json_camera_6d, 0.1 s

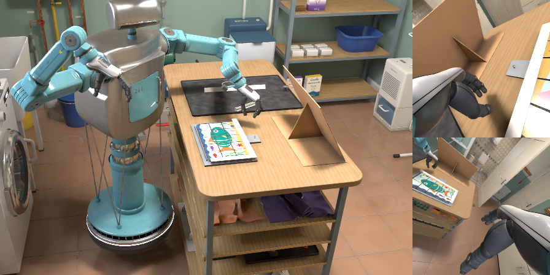R -317 -143 1555, -2 86 52, 98 12 -16, 96, tips 15 -12 123, 21 106 124, 4 106 125. L 200 -108 2099, 0 86 51, -95 -16 26, 28, tips 15 -25 124, 24 -68 125, 7 -68 125. Base. Camera 1050, 2 -86 -52
{"right": {"position": [-0.317, -0.143, 1.555], "rotation": [0.195, -0.503, 0.842, 0.981, 0.117, -0.157], "gripper": 0.096, "thumb": [0.015, -0.012, 0.123], "index": [0.021, 0.106, 0.124], "middle": [0.004, 0.106, 0.125]}, "left": {"position": [0.200, -0.108, 2.099], "rotation": [-0.305, 0.489, -0.817, -0.952, -0.159, 0.260], "gripper": 0.028, "thumb": [0.015, -0.025, 0.124], "index": [0.024, -0.068, 0.125], "middle": [0.007, -0.068, 0.125]}, "base": [0.000, 0.000, 0.000]}

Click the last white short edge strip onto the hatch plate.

{"right": {"position": [-0.316, -0.142, 1.555], "rotation": [0.195, -0.502, 0.843, 0.981, 0.118, -0.157], "gripper": 0.096, "thumb": [0.015, -0.012, 0.123], "index": [0.021, 0.106, 0.124], "middle": [0.004, 0.106, 0.125]}, "left": {"position": [0.207, -0.134, 2.144], "rotation": [-0.473, 0.449, -0.758, -0.881, -0.245, 0.405], "gripper": 0.028, "thumb": [0.015, -0.025, 0.124], "index": [0.023, -0.068, 0.125], "middle": [0.007, -0.068, 0.125]}, "base": [0.000, 0.000, 0.000]}
